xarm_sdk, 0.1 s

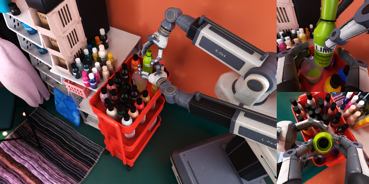R 384 -525 984, 49 13 -86, 26 -96 1, 44, tips 0 -30 145, 12 30 147, -12 33 146. L 390 -519 941, 9 -97 -22, -100 -10 0, 75, tips 0 47 146, 12 -45 147, -12 -45 147. Camera 668 143 1763, -18 -52 -83, -95 32 0
right.set_servo_cartesian([384.5, -525.5, 984.0, 179.5, -30.6, 15.6])
right.set_gripper_position(300)
right.move_thumb(0.0, -30.0, 144.9)
right.move_index(11.5, 30.4, 146.5)
right.move_middle(-11.5, 32.7, 146.4)
left.set_servo_cartesian([389.6, -518.7, 940.9, 179.9, -77.6, -84.4])
left.set_gripper_position(504)
left.move_thumb(0.0, 47.0, 145.6)
left.move_index(11.5, -44.8, 146.9)
left.move_middle(-11.5, -44.9, 146.7)

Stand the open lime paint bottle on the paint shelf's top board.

right.set_servo_cartesian([384.3, -525.5, 984.5, 179.5, -30.6, 15.6])
right.set_gripper_position(201)
right.move_thumb(0.0, 2.6, 131.5)
right.move_index(11.5, 4.9, 138.2)
right.move_middle(-11.5, 5.5, 138.5)
left.set_servo_cartesian([388.3, -502.9, 946.6, 180.0, -77.5, -84.5])
left.set_gripper_position(501)
left.move_thumb(0.0, 46.5, 145.5)
left.move_index(11.5, -45.6, 146.9)
left.move_middle(-11.5, -46.1, 146.7)
